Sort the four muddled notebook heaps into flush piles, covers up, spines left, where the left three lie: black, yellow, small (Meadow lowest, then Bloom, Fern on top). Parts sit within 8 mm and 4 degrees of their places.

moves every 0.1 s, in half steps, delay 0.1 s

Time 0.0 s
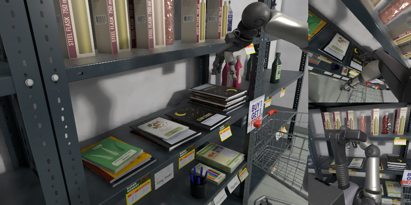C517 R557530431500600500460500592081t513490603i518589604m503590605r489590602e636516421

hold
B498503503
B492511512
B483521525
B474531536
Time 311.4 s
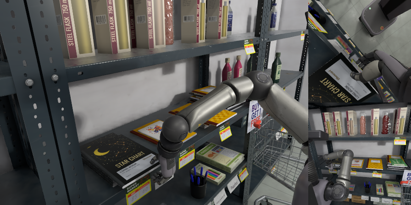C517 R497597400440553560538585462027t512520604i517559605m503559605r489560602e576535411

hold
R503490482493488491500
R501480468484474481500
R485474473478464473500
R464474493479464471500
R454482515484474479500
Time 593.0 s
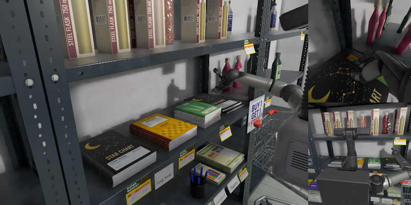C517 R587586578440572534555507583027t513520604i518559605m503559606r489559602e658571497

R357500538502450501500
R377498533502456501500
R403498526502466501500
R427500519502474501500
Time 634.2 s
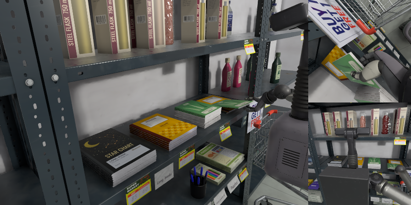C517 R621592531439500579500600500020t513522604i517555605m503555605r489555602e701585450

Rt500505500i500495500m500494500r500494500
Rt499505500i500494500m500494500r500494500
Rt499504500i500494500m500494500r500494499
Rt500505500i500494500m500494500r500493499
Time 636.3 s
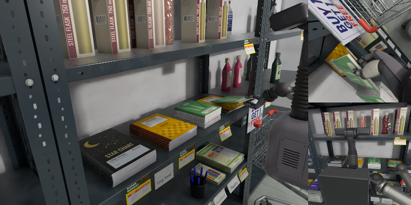C517 R622586530439495579497600503003t513530604i520545605m503545605r489544602e701586450

R500418496518500513500
R499446497512500509500
hold
R498490499
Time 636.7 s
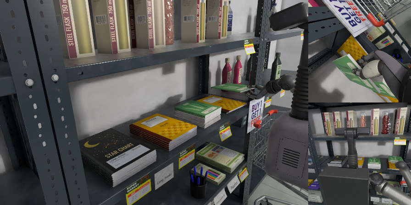C517 R622572530440483578490599513003t513530604i520545605m503545605r489544602e701587451

hold
hold
R500506489492496493500t501517494i497490496m500495498
R503514480480494484500t500506498i499497499m500498499r500499500
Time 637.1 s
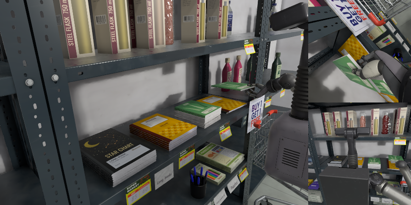C517 R622570530440481578489598515003t513530604i520545605m503545605r489544602e701587451

R506522468469490474500t500499500i501501500m500501500r500501500
R506526462463488469500t500498500i501502500m500502500r500503500
R507528460460488464500t500498500i501503500m500503500r500504500
R507528460460488464500t500497500i501504500m500504500r500504500
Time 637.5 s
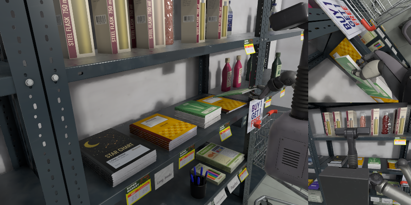C517 R623574525435501576501600499008t513526605i520547606m503547606r489546603e701585453

R504524465467490468500t500491499i500512499m500512499r500511500
R502520471474492473500t500493500i499513499m501511500r501508499
R500512483483494483500t500496500i498511499m500507500r500508499
Ri497505499r500505500
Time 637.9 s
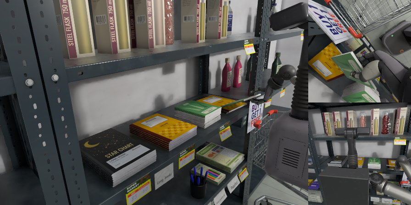C517 R624580519433529569520596479026t513520604i520558605m503558605r489555602e699581458

R499500497i498499500r500503500
Ri499497501
Ri500496501m501499499
Rr500499500
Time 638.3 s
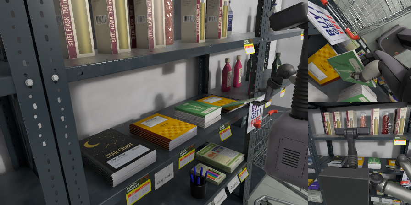C517 R624581518433534566524594476029t513519605i518562605m503560606r489560602e699580459

R498500499502508501500e502492494
R496500499505514504500
R496502499507522505500
R494502500508524507500
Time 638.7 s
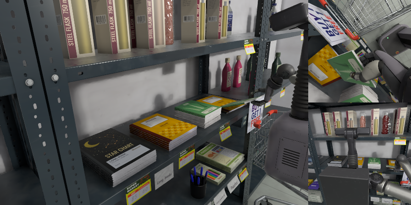C517 R624581518436533569523594476028t513519605i518560606m504559605r489559602e699579459

R494502500507522505500
R496500500505518504500i500498499
Rm499500500
hold
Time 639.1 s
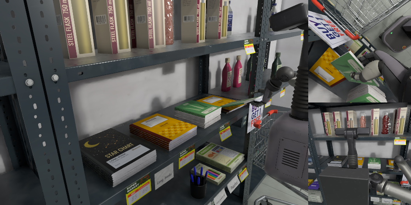C517 R624581518444528578516596477028t513519605i518559606m504559605r489559602e699579458

hold
R496500499t500505500i500501500m500496500r500496500
Rr500495500
Rt500505500m500495500r500495500
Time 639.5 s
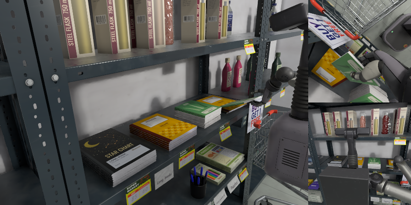C517 R624581518446528579516596477025t513521605i518559605m503558605r489558602e699579458

Rt499505500i500501500m500501500r500495500
Rt499505500r500495500
Rt500505500r500499500
Rt500505500i500501500
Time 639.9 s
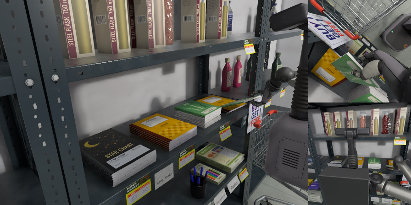C517 R624581518446528579516596477020t513526605i518560605m503557605r489553603e699579458

Rt500505500
Rt500505500
Rt500505500
Ri500501500r500500499
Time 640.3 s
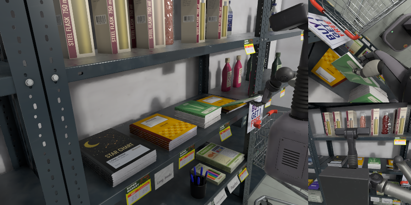C517 R624581518446528579516596477014t513533605i518561605m503558605r489554603e699579458

Rt500506498i500497500m500497500r500499499
Rt501513495i499491499m500494499r500497499
Rt502519490i499487497m501492498
Rt502518491i499489497r501496499
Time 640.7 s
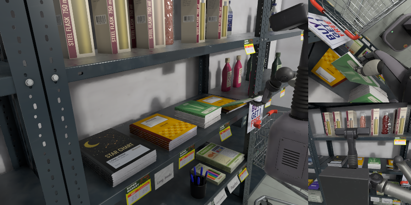C517 R624581518446528579516596477005t513539603i517556605m503556605r489555602e699579458

Rt502517491m501493497r501496499
hold
Rm500493498
R498498499
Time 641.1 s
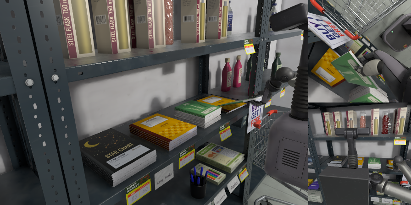C517 R624581518446528579516596477003t513540603i517555604m504555605r490554602e699579458

Rr500496499
R497496501502500501500
R493488506507500505500
R487480512515500512500
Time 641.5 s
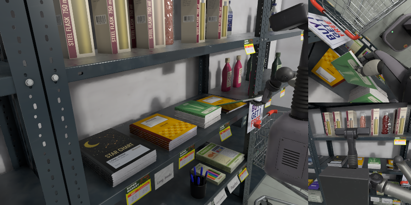C517 R624581519446528579516596477003t513540603i517555604m504555605r489553602e699579458

R479470522523500517500
R472466528530502522500
R467468530532500523500
R463474531532500523500
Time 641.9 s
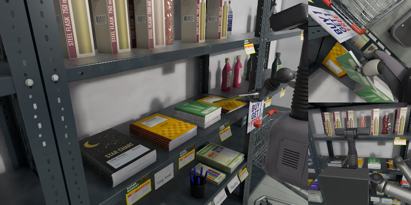C517 R621576523444511582506599491003t514539603i517555604m504554605r489552602e699580458

R461480530531500520500
R461482530529500519500
R462486526523500517500
R469488520518500513500
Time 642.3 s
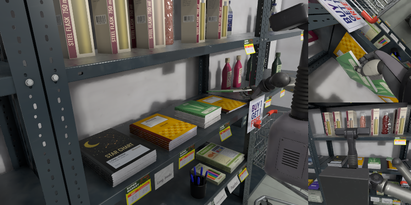C517 R615572528444492582496600507003t514539603i517555604m504554605r489552602e699581460

R481494512512500509500
R490496505t500517492i501491498
hold
R498498499502500501500
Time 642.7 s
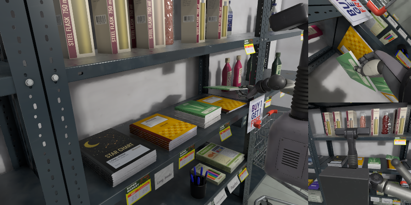C517 R611570531445481581489598515003t514539603i517555604m504554605r489552602e698581462

hold
hold
B499501500
B494508500
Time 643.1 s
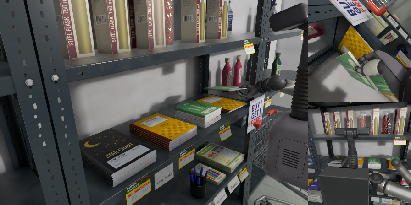C517 R611570531445481581489598516004t514538604i518555604m504554605r489552602e698581462

B485519500
B474531500
B468539500
B467540500
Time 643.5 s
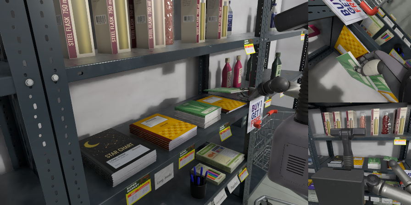C517 R610571519445481581490598516004t514538604i518555604m504554605r489552602e697581453

B471535499
B478526499
B489513500
hold
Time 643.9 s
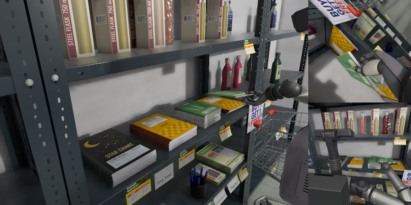C517 R609570501445481581489598516004t514538604i518555604m504554605r489552602e695581433

hold
hold
hold
hold
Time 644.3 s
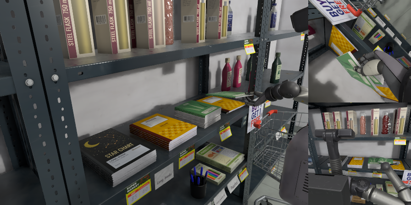C517 R609571502445481581489598516004t514538604i518555604m504554605r489552602e695581433

hold
hold
R451498499500494500500
R407498497500486500500t500519491i499493498m500495498
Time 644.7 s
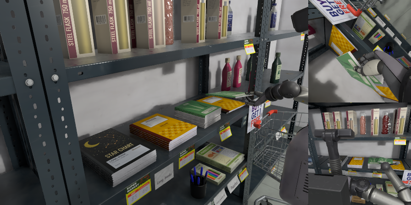C517 R609570502445481581489598516004t514538604i518555604m504554605r489552602e695581433

R378500489500480500500
R381500477502478501500
R400498458502478501500
R419502448500480500500
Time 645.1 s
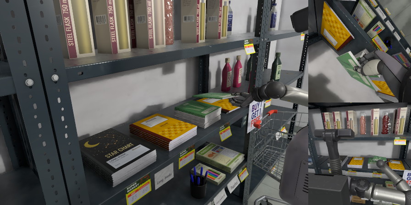C517 R589570500436481575488598514004t513539604i517555604m503554605r489552602e687578446

R447514459492486493500
R472528479486492486500
R488540493480498480500
R494542500480500480500
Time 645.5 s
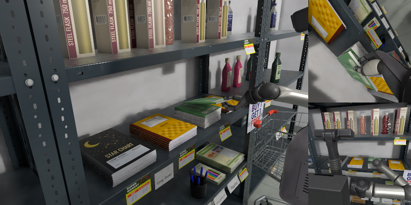C517 R580573494430486570490599510004t513539604i517555604m503554605r489552602e681576454

R496530499484500485500
Rt499513493i500494498m500496498
R500504500497500497500t500504498i500498499m500498499r500499500
Rt500499500i500501500m500501500r500500499
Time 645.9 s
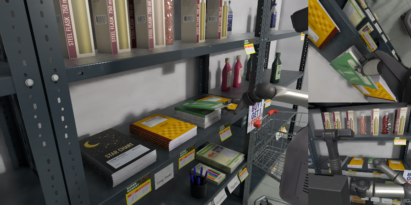C517 R580579494429500571500600500003t513539603i517555604m503555605r489553602e679575456

Rt500498500i500502500m500502500r500502500
Rt501497500i500504500m500503500r500502500
Rt501496500i500505500m500504500r500503500
Rt500484501i500507501m500507500r500507500
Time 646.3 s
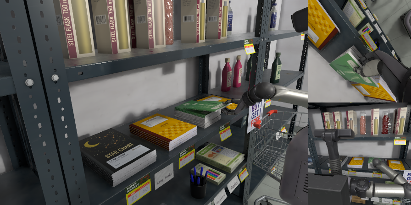C517 R580579494429500571500600500009t513536603i517558604m503558605r489556602e679575456

Ri500504501r501507499
Ri500500501r501506499
Rt500494500i500497500
Rr500499500
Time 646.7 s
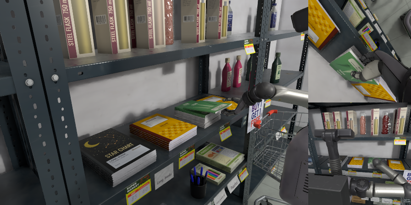C517 R580579494429500571500600500029t513522605i517563605m503564605r490563602e679575456

Ri500496500m500499500r500496501
R498500499t500499500m500497500r500495501
R496502499494500493500i501497500m500495500
R496508500487500484500
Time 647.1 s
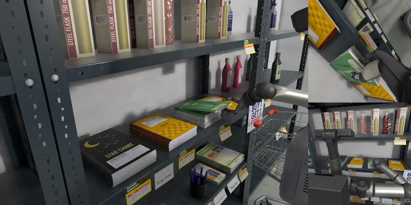C517 R580579494429500571500600500029t513520604i517560606m503563605r490561602e679575456

R492512504474500473500
R491518507465500463500
R490518509459500457500
R489518507457500456500
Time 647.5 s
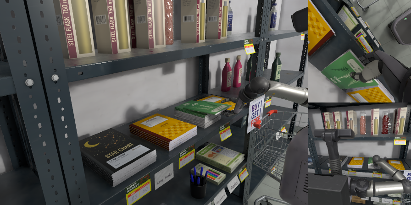C517 R579583495431523569516597484027t513520604i518559606m503559605r490560602e673573461

R490516505463500463500i499500499
R493512502473500471500i499501500r499500500
R501506496483500483500
R508502490i500500501
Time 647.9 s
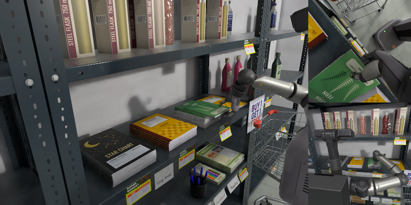C517 R578586496439551561536586464027t513520604i517559605m503559605r490560602e663569467

R518500481i500499500
R522500474
R524500475
R521500478
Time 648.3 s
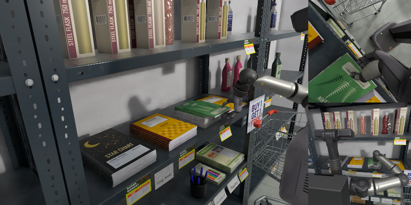C517 R581587493440553560537585462027t513520604i517559605m503559605r489560602e663569467

R514498486
R505498491
hold
hold
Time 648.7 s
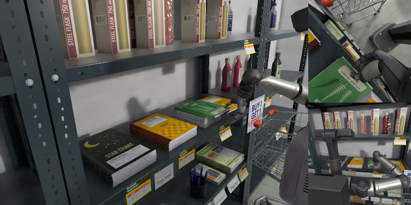C517 R583587490440553560537585462027t513520604i517559605m503559605r489560602e666570465

hold
hold
hold
hold
R500500500
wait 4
R478480492486474480500e453488523
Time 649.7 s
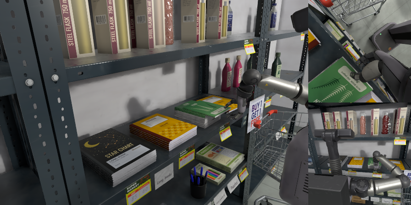C517 R583587491440553560537585462027t513520604i517559605m503559605r489560602e666570465

R458464486474450462500e409472538
R448466496473450464500e402472538
R454480508
R462492522
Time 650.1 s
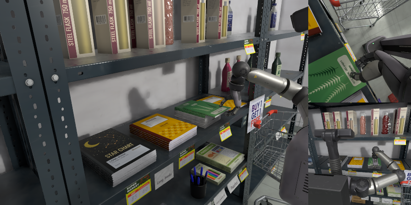C517 R577583489439570538559572463027t513520604i517559605m503559605r489560602e655567470

R463498529
R463500531
R465500532
R471498526
